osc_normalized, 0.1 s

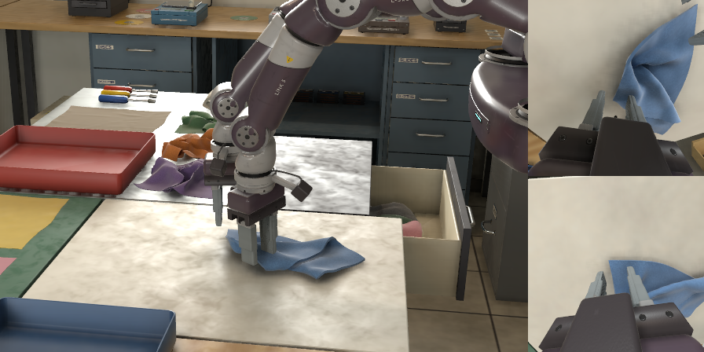R 563 -98 839, -4 0 -100, -99 -12 4, 40. L 493 44 841, -5 -7 -100, -55 -83 9, 39. Base. Camera 329 1336 1456, 11 -93 -34, -99 -13 2

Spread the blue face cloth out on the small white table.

[-0.001, 0.002, -0.023, 0.000, 0.000, 0.000, 0.15, -0.001, -0.001, -0.022, 0.000, 0.000, 0.000, 0.16, 0.000, 0.000, 0.000]
